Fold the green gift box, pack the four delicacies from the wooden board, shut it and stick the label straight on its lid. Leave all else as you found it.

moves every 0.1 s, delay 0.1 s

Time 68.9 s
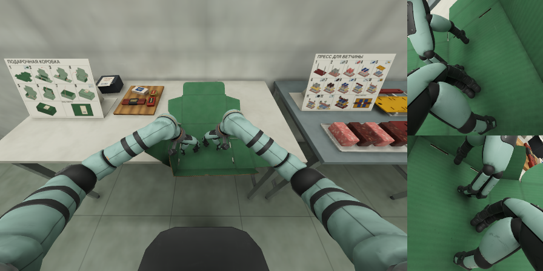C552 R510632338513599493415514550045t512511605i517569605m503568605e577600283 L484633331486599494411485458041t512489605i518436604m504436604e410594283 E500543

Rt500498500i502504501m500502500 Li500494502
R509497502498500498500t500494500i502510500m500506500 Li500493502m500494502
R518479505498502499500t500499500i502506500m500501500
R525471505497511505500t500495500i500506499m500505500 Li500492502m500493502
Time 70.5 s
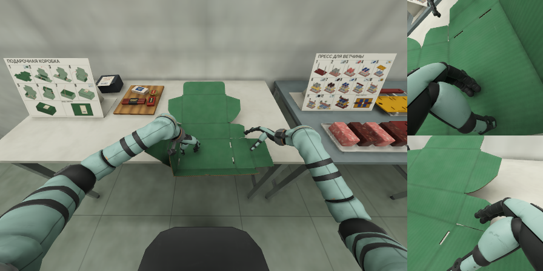C552 R553622340425565490495509599080t513490603i518588605m503590605e602609251 L484632331487599494411486458043t512489605i518435605m503432605e410594282 E500543

R519518536494500516500 Li500485500m500495502
R497517530497500507500
R477511518 Li500484500
R470499505 Li499483500m500495502
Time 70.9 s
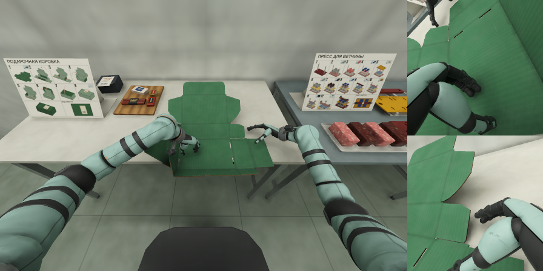C552 R558628352412546486492516598080t513489603i518588605m503590605e597607262 L484632330487599494410485458043t512489605i518435605m503432605e410594282 E500543

R474487493
R478480485500500500500 Li499482499
R481476480
R479478479i501501500 Li499482499m501495502
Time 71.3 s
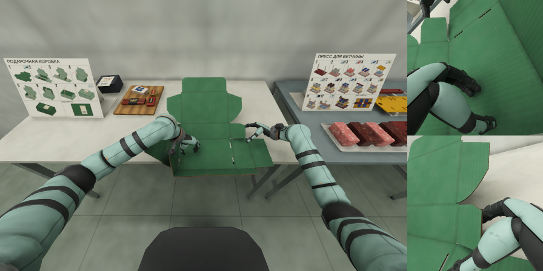C552 R547622349413547486493516599080t513489603i517588604m503590605e596609261 L484632330487599494410485458043t512489605i518435605m503432605e410594282 E500543

R475482480 Li499481499
R470488486i501501500e493508494 Lm501496502
R466495493
R491497493
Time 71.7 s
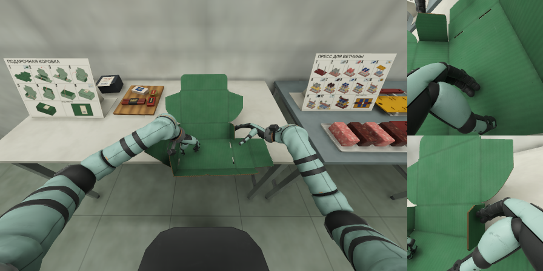C552 R536616341413547487493516599080t513489603i517591604m503590605e596611256 L484632331487599494410486458045t512489605i518431605m503432606e410594282 E500543

R530497489i501499501 Li499485499
R550499484505501501500 Li499486499
R551503481511503502500e512506461
R542508478520505502500e494518451
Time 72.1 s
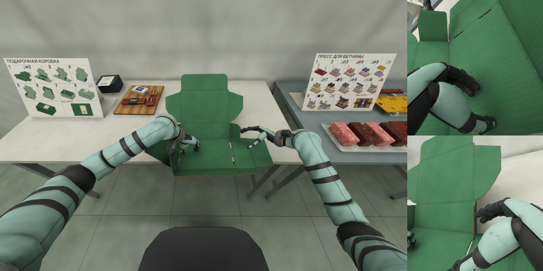C552 R548615336412547490494510599080t513489603i518589604m503590605e601610249 L484632331487599494410486458045t512489605i518431605m503432606e410594282 E500543

R533514475527507503500e474526444 Li499487499
R524517470526508503500
R517517465521507502500 Lm501497501
R507515462513504501500 Li499488499
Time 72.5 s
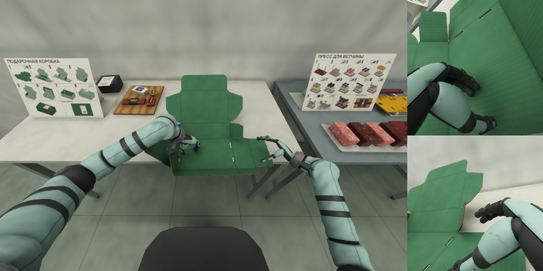C552 R561621324411542516505475597080t513489603i518589604m503590605e593619227 L484632331487599494410486458045t513489605i518431605m503432605e410594282 E500543

R498513462
R484508473
R471503489e479504487 Li498489500
R471494505
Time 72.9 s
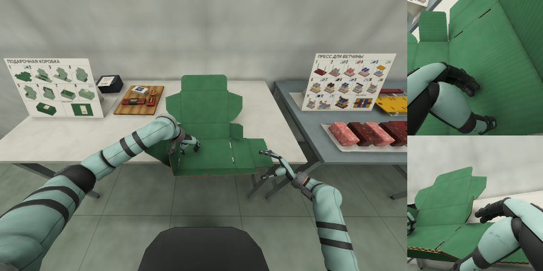C552 R559625311411540521508467594080t513489603i518589604m503590605e584622210 L483632331487599494411486458045t513489605i518431605m503432605e410594282 E500543

R478484516
R483479523 Li499490500
R483479526 Lm500498501
R478483525 Li499491500
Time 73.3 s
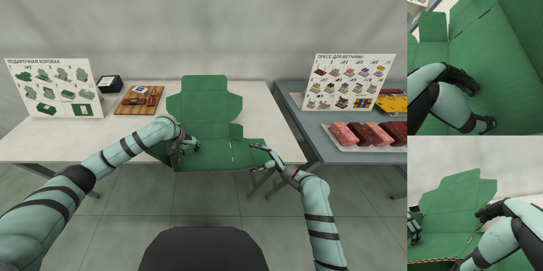C552 R548619317411540521507467594080t513489603i518589604m503590605e581623215 L484632331487599494410486458045t513489605i517431605m504432605e410594282 E500543

R473487521t500501500
R468492514
R464496506e487504506 Li500491501
R473499502t502505502e491503501
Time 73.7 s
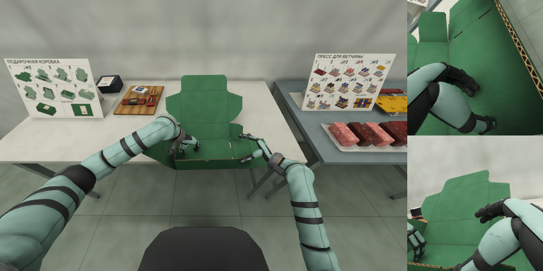C552 R536614324411540520507467594080t511486602i518589604m503590605e578625224 L483632331487599494411486458045t513489605i517431605m503432605e410594282 E500543

R487500502t502506502e494502500
Rt502507503e497501499
R499501502500501501500t501509503 Li501492500
Rt501510503
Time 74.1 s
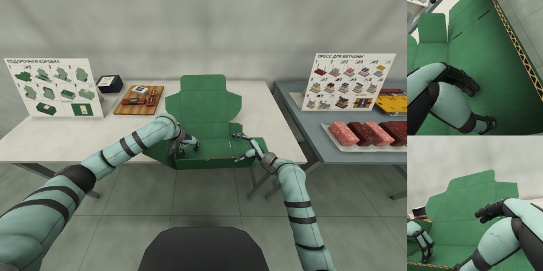C552 R531614324411540520507467594080t513485601i518589604m503590605e576625225 L484632331487599494411486457045t513489605i517431606m503432606e410594282 E500543

Rt501511503 Li502492500m501498501
hold
R499500503t500510503 Li502493501
Rt500510503 Lm500499501
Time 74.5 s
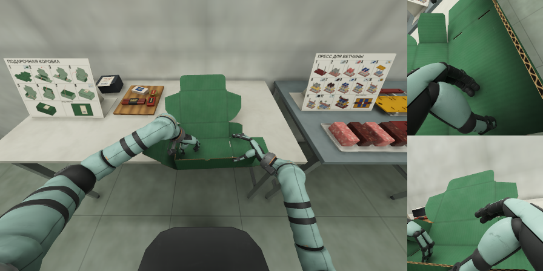C552 R531614324411540521507467594080t513488602i518589604m503590605e576625224 L484632331487599494411486457045t513489605i517431605m504432606e410594282 E500543

Rt500511503
Rt501513503 Li502494500m500499500
hold
hold
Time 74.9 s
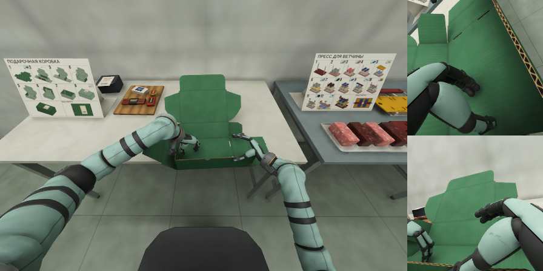C552 R531614324411540521507467594080t513489603i518589604m503590605e576625224 L483632331487599494411486457045t513489605i517431606m504432606e410594282 E500543

Rt500510502 Li503495500
Rt500508502 Lm499499500
Rt500506501
Rt500505501 Li503496501
Rt500504500
hold
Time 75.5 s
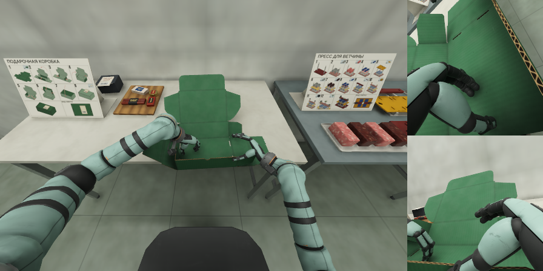C552 R531614324411540521507468594080t513490603i518589604m503590605e576625224 L483632331487599494411486457045t513489605i517431605m503432605e410594282 E500543

Li503497501
Lm500500501
Rt500505501 Li503497502
hold
Li503497502
Li504497501
hold
Li503498500m500500499
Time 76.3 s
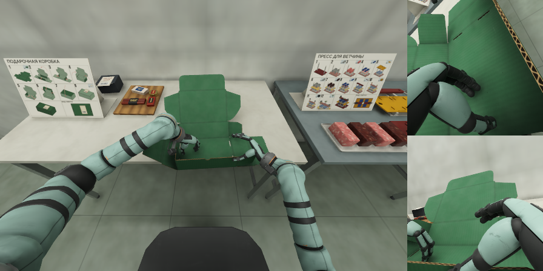C552 R531614324411540521507468594080t513489602i518589604m503590605e576625224 L484632331487599494411486457045t513489605i518432606m503432606e410594282 E500543

Li503498500
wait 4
Li503499501
hold
hold
hold
R523503501500499500500t499506502i499499501m500498500 Li502499501
R547505500t499509502i499497501m500496500
R558507499500498500500t498508502m500497500e534489496 Li502500501
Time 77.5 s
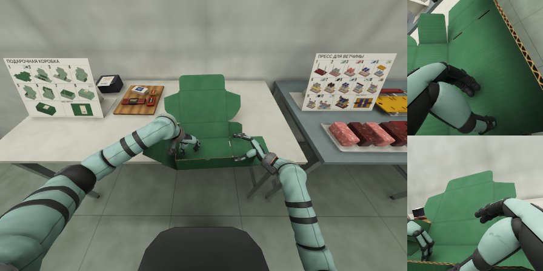C552 R535615324411540520506468594080t514490603i518589604m503590605e579625224 L484632331488599494411486457045t513489605i518431605m503432605e411594282 E500543

R558507496498498500500t499507503e530488496
R554508488493497499500t500500501i500499500m500498500e533485492 Li502500501
R549510480489496498500t500500501
R547511476486496497500t500502500i500501500m500499500
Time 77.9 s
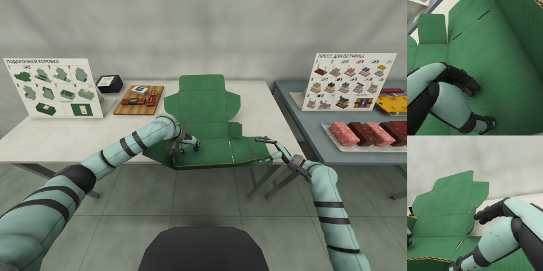C552 R559618321410541515503472596075t512497605i517584606m503586605e593619221 L484632331487599494411486457044t513489605i518432605m503432605e410594282 E500543

R546512475485496497500t501514501i500496501m500496500
R544515477486496498500t500502499i501501499m500495500
R537520481488496498500i501501499m500495500
R520528489492498498500t500495498i500503498m500496500
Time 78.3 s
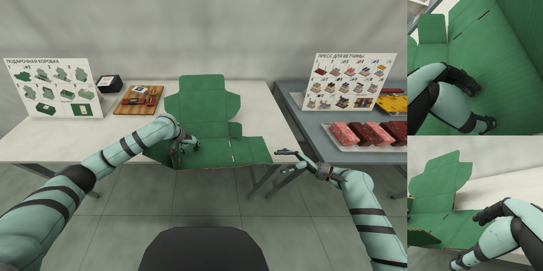C552 R579624311411546500497493600064t513505606i517580607m503582605e608609216 L484632331487599494411486457044t513489605i518432605m503432605e410594282 E500543

R503534498497499499500t500501499i500500498m500495500
R489529502t500502500i500498499m500499500
R479521501t500512500i500498500m499498500
R470517501t501526498i499489501m495494500
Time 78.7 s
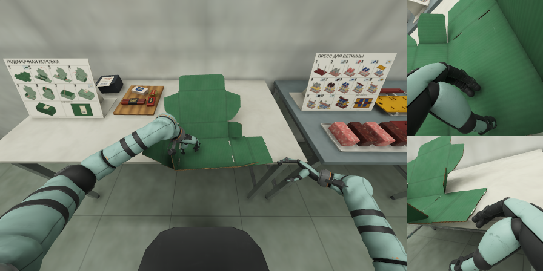C552 R584635308411546496494499600063t513501604i518579607m507574605e607610217 L483632331487599494411486457044t513489605i518432605m503432605e410594282 E500543

R467507505t502531495i499485500m495495499e487510500
R467496508t502526493i499482497m496494498 Li503501500
R471481509t499485501i500503498m498508501
R471476511i501511499m499516502
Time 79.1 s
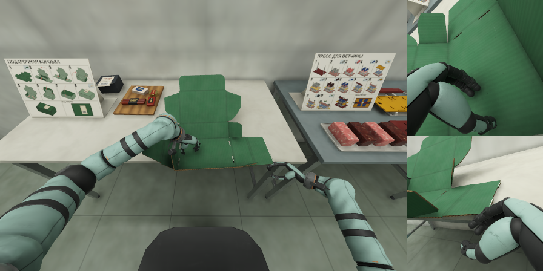C552 R572639308412547497496499600016t514531601i517561606m504558603e601613215 L484632331487599494411486457044t513489605i518433605m503432605e410594282 E500543

R469478515t499486503i501506500m500509502 Lm500499501
R469483516t500493501i501506500m501507501
R471484517t500499500m501502500 Li501496502
R473484519i500503500m501502500 Li501496502
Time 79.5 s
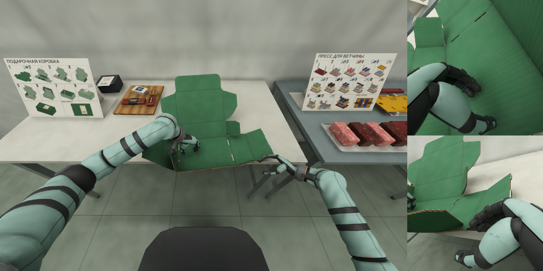C552 R561631312412547496495500600042t513513604i518566605m503570606e602613218 L484632331487599494411486457042t513489605i519435604m504434604e410594282 E500543

R476485519i499498500m501500500 Li501495502m500497502
R482490512e495503515 Li502493502
Rm502499500e496503507 Li502490502m500494502
Ri500499500m502499500 Li502487501
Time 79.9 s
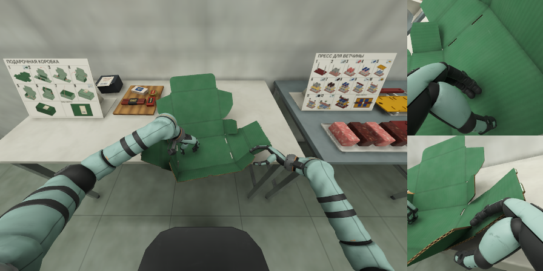C552 R552626319412547496495500600044t513512604i518568605m503570605e601614226 L483632331486599494411485457039t513489605i518440605m504436605e410594282 E500543

Rm502498500 Li502486501m500492501
R494498502t500501500i500498500m501498500 Li502485501
R485493509t500504500i500497500m500499500 Li502484501m500492502
R475489516t501514498i500491499m500496499 Li502483500m500492501
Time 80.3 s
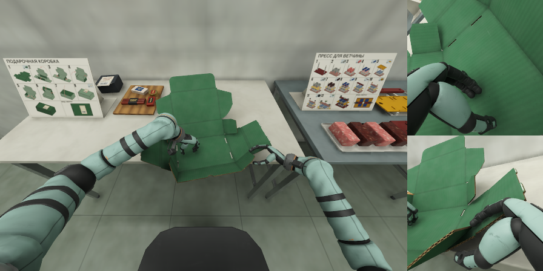C552 R552625320412547496496500600043t513512604i518567605m503569605e601615226 L483632331486599494411485457040t513489605i518439605m503435605e410593282 E500543

R469488517t502525494i500484496m501492498 Li503482500
R465490514t501518496i500486497m501494499 Li503482500m500493501
R461494510t500507499i499491499m501494500e484507518
R458499506t501483504i499504501m501498502e480509515 Li503481500
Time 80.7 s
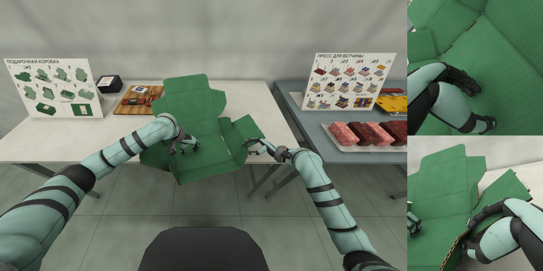C552 R542620327412547498496498600018t512531601i519559604m502564603e598615235 L483632331486599494411485457042t513489605i518436605m503432605e409594282 E500543

R457506502t503479505i497505502m502498503e478509510 Lm500494502
R459511500t503478503i496507501m502499503e478510506 Li502481499
R471513501t503484500i494509500m503500504 Li502482499
Rt502489500i492510500m504500506
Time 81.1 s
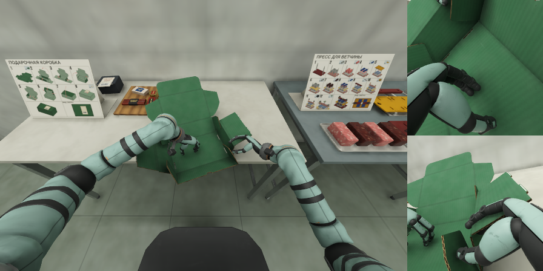C551 R529618329412547499496496600033t513515605i523558606m501563601e590619240 L483632332486599494411485457046t513489605i518431606m503430605e409594283 E500543

Rt501494500i491511500 Li502488499m501498501
R496512503494498501500t500499500m504499508 Lm501499501
R514511497490498501500t499503500i493507500m503500506 Li502489499m501500501
R535510489487498501500t498504500i494506500 Li501490499
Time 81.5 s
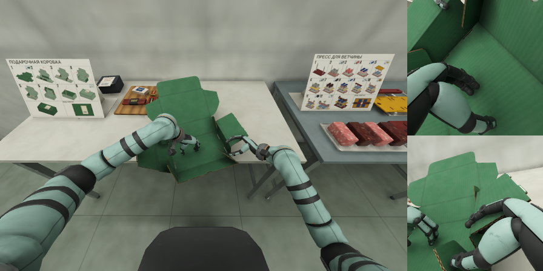C551 R527618328412548499496495600043t514506605i523559606m501565600e590620240 L483632332487599495411486457048t513489604i518429605m503429605e410594284 E500543

R546510481486498500500t498505500 Lm500500501
R546504474486498499500t499505500i493496500m502495500e535479478 Li499490500m499500502
R535493464484498494500 Li499490500m499499502
R523486456482496488500t500503500i499498500m500498499 Li498490501
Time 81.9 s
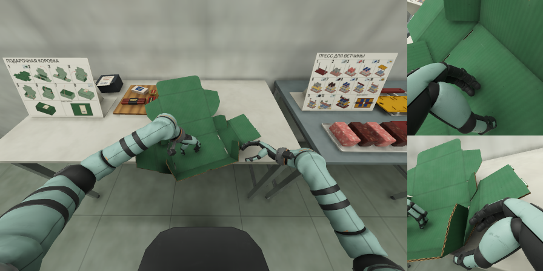C552 R545620319413548490494511599044t513512605i519568606m503568606e604612231 L484632330487599494410486458045t513489604i520431605m504432605e410594281 E500543

R515483452481495484500t501509498i499494499m500496498
R507482454482494482500t500499500i500498500m500498500e540448500
R484479468488491478500t500496500i500502500m500501500e527454531 Lm500499501
R462476483494488474500i500503500e512460568 Li498491500
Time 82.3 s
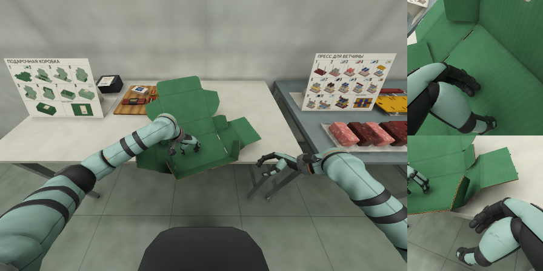C552 R553615301424560474494535594035t513517604i518564605m504565605e623593227 L484632331487599494410486458045t513489605i519431606m503432606e410594282 E500543

R451476494498487473500t500491500i500508500m500507500e493466593 Lm500500501
R448480501502488473500t500497500i500502500m500502500e470473603
R449493507510490474500t500493500i500506500m500506500e452485594
R452507510518491476500t500498500i500502500m500502500e440496576 Li498491499m500499500
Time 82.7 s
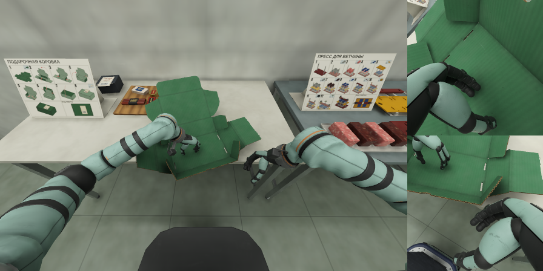C552 R535606294462583459495543590049t513509605i518570605m503570605e620578263 L484632330487599494410486458045t513489605i518432606m503432606e410594282 E500543

R454516512522492478500t500493500i500507500m500507500e434502560
R459518512522493480500t500489500i500511500m500511500e435502545
R474511507514496488500t500485499i500515499m500515500 Li498492500
R491503502t500488499i500512499m500512500
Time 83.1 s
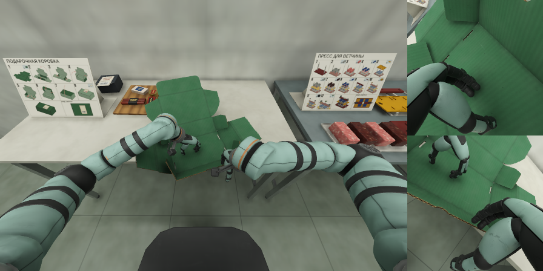C552 R517612299497599484495516599063t513502605i518578606m503577605e593577290 L484632330487599494410486458045t513489605i518431605m503432605e410594282 E500543

hold
Rt500497499 Li497493501
R500500501500500500500 Li497493501
Li497493501
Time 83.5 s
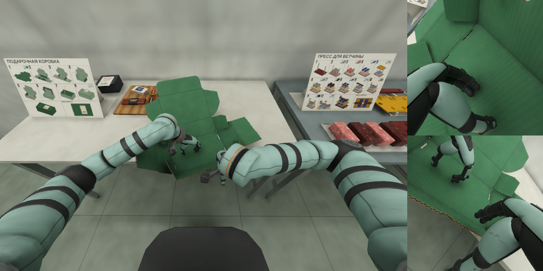C552 R515613300501599488494512599080t513490603i518588605m503589605e589578292 L484632330487599494410486458045t513489605i518431605m503432605e410594282 E500543

hold
Lm501500501
Li497494500
hold
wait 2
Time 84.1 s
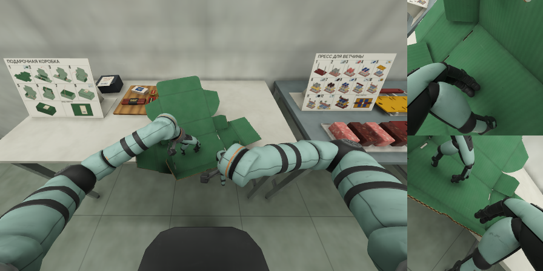C552 R515613300501599488494512599080t513489603i518588605m503589605e589578292 L484632330488599494410486458044t513489605i518432606m504433606e410594282 E500543

Li497494501
hold
hold
hold
Li497494500m500499500
Lm500498500
hold
Li498495500
hold
hold
hold
hold
hold
Li498496501
Lm500498501
hold
hold
hold
Li498496501m500497501
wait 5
Li498497500
hold
Lm500497500
hold
hold
hold
Li499497501m500496501
hold
hold
Li498498501
R505495513
R514488535502498500500
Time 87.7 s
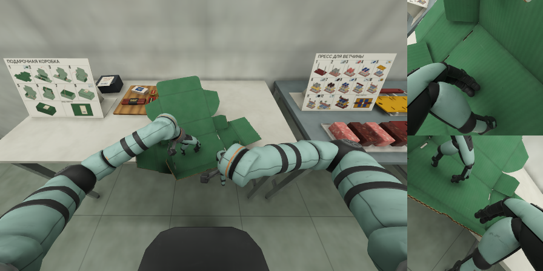C552 R515613300501599488494512599080t513489603i518588605m503589605e589578292 L484632330488599494410486458044t513489605i518432605m504432605e410594282 E500543

R520483550503497500500 Li498498501m499497501
R522481556503498500500
R522483557503498501500e513498493
R520486557503498501500e507501495
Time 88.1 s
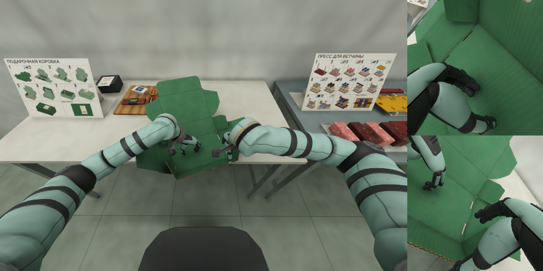C552 R523607319501600491491509599080t513489603i518588605m503589605e597575289 L484632330488599494410486458044t513489605i518432605m503432605e410594282 E500543

R518490559503498500500
R515495561503498500500
R513500561503498500500
R512502561504498500500 Li499498501
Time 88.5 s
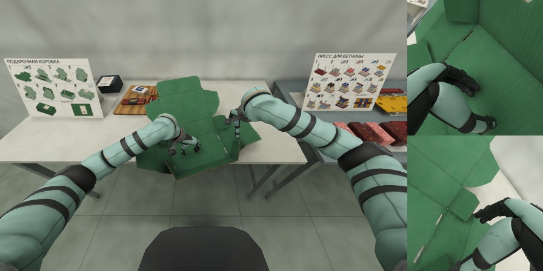C552 R531603344500600494488506599080t513489603i518588605m503589605e597575289 L484632330488599494410486458044t513489605i518432605m503432605e410594282 E500543

R512503561504498500500
R512503562503498500500
R510507558503498500500
R508512552503499500500 Lm500497501
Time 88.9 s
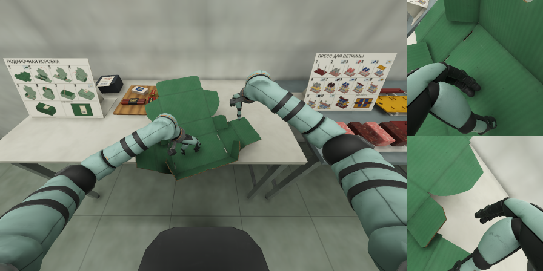C552 R537604371500600497485503599080t513489603i518588605m503589605e588573295 L484632330488599494410486458044t513489605i518433606m503432605e410594282 E500543

R505520539503500500500
R500528522
R498532511
R497534506
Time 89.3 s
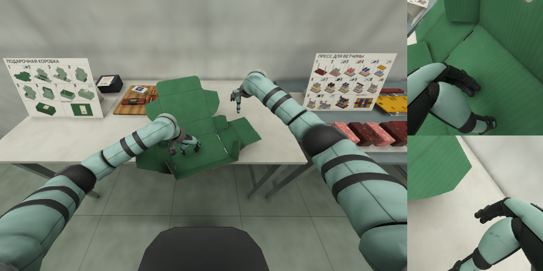C552 R540613387500600499484501599080t513489603i518588605m503589605e576572299 L484632330488599494410486458044t513489605i518433606m503432605e410594282 E500543

R498527502
R500516495
R505507488 Li498497500
R510502484500502500500 Lm500497501
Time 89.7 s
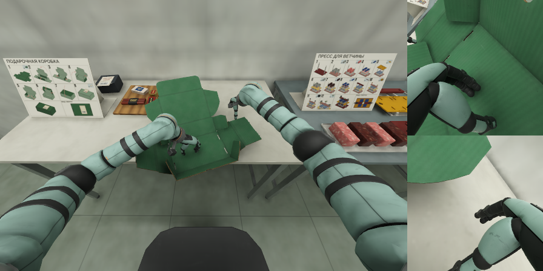C552 R540624388500600500484500599080t513489603i518588605m503589605e574576298 L484632330488599494410486458044t513489605i518432606m503432605e410594282 E500543

R512500483500504500500
R512500483500504500500
R512500482499504500500t499495499
R512500482499505500500t499494498
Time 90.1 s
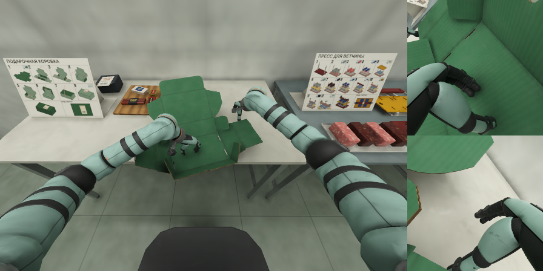C552 R544624381500600501488499599080t513494604i518588605m503589605e584580293 L484632330487599494410486458043t513489605i518434605m504433605e410594281 E500543

R512499482500505500500t499493498 Li499494501m500496501
R511500481500504500500
R510500481499504500500t499494498e518502489 Li499492501
R509500481499504500500t499494498e517501489 Li499491501m500495502
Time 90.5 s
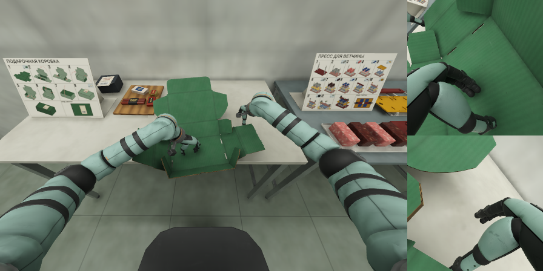C552 R550624373500600501496499600080t513491604i518588605m503589605e592583288 L484632330487599494410486458042t513489605i517436605m504433605e410594282 E500543

R514500488499503504500t499495498i500501500m500499500 Li500489501m499495502
R524499501499501510500 Li500488501
R532499505500500518500t500503501i500497501 Li500487501
R537500499500500526500t500517505i500489503m500495501 Lm499494502
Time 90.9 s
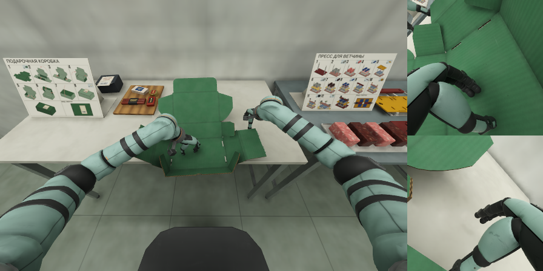C552 R557624368493600500500500600080t513487602i518588604m503589605e600583283 L484632330487599494410485458042t513489605i517436605m504433605e410594282 E500543

R537501488500500530500t501528505i499482504m500491501 Li500486501
R533501478500500531500t500502501i500500499m500497500 Li501485500
R524502466500500529500t500503501i500501500m500499500
R513503454500500526500t500490498i500510498m500500499 Li501484500
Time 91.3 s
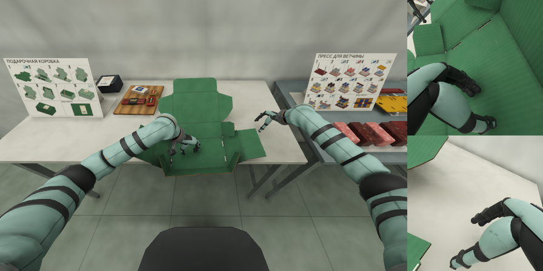C552 R571624363452588500500500600061t513506607i517576608m503582606e612585270 L484632330487599494410485458042t513489605i517436605m504433605e410594282 E500543

R504504445500500523500t500497498i500504498m500497499 Li501483500
R500505442500499521500i500503498 Lm498494502
R500506442499499521500t500500499i500501499m500497500 Li501482500
R500506442499499522500t500501499 Li502481499m498494502
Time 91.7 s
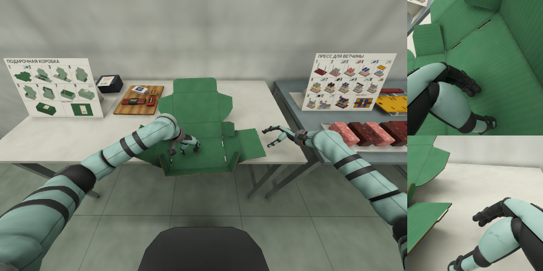C552 R574625341425566501500499600069t513499605i517580607m503581605e620592246 L484632330487599494410485458042t513489605i517436605m504433605e410594282 E500543

R499504455499499517500t500501500i500503498
R499502479500499508500t500503501i500505499m500499500 Li502480499
R498501496t500516501i500497501m500494500 Lm499494502
Rt499500500i500503499m500499500
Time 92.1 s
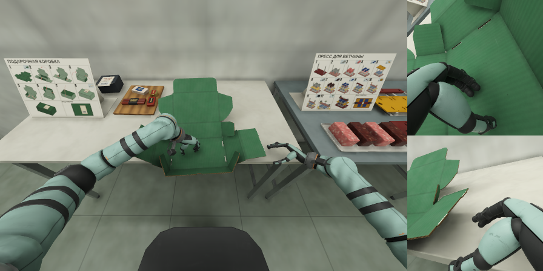C552 R574626323412547501500499600067t513500605i517580607m503579605e619598228 L483632331487599494411485458045t513489605i518431605m503432605e410594282 E500543

Rt500496499m500501500
Ri500503498m500503500 Lm500495502
Ri500499499 Li501486500
R499502502499500500500i500497499
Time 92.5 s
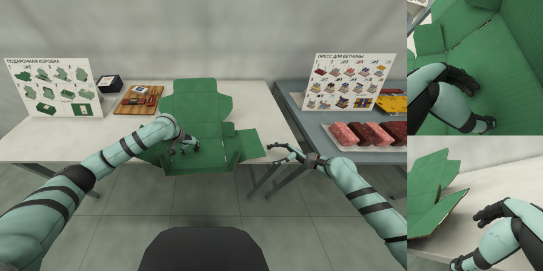C552 R574626323412547500500499600066t513501605i517582606m503578605e619598228 L484632331487599494410486458045t513489605i518431605m503432605e410594282 E500543

Ri501500500 Li500486500
R500501502i500499500
Ri500499500 Li500487499
hold
